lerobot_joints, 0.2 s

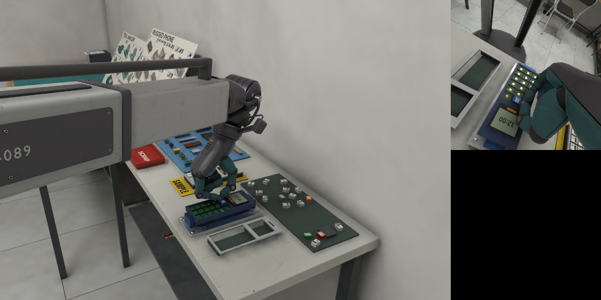R joints -12 82 226 6 -109 -146, 649 118 34, 13 -23 -96, -93 30 -19, 0, tips 17 38 104, 19 57 104, 6 35 82, -8 31 74, -18 32 66. Torso joints 698. Base. Camera 176 -379 479, 63 64 -43, 72 -70 1
{"j1.pos": -11.9, "j2.pos": 81.7, "j3.pos": 225.7, "j4.pos": 5.5, "j5.pos": -108.7, "j6.pos": -145.5, "grip.pos": 0, "thumb_x.pos": 17.4, "thumb_y.pos": 37.5, "thumb_z.pos": 103.8, "index_x.pos": 19.1, "index_y.pos": 56.9, "index_z.pos": 103.6, "middle_x.pos": 6.1, "middle_y.pos": 35.0, "middle_z.pos": 81.9, "ring_x.pos": -8.1, "ring_y.pos": 30.6, "ring_z.pos": 74.2, "little_x.pos": -17.5, "little_y.pos": 31.7, "little_z.pos": 66.5, "t1.pos": 697.5, "forward.pos": 0.0, "left.pos": 0.0, "turn_left.pos": 0.0}

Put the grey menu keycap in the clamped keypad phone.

{"j1.pos": -11.9, "j2.pos": 81.6, "j3.pos": 223.7, "j4.pos": 5.5, "j5.pos": -108.5, "j6.pos": -145.6, "grip.pos": 0, "thumb_x.pos": 17.4, "thumb_y.pos": 38.4, "thumb_z.pos": 103.0, "index_x.pos": 19.3, "index_y.pos": 55.9, "index_z.pos": 102.9, "middle_x.pos": 6.0, "middle_y.pos": 35.0, "middle_z.pos": 81.8, "ring_x.pos": -8.2, "ring_y.pos": 30.5, "ring_z.pos": 74.1, "little_x.pos": -17.0, "little_y.pos": 31.8, "little_z.pos": 66.7, "t1.pos": 697.5, "forward.pos": -0.2, "left.pos": 0.0, "turn_left.pos": 0.0}
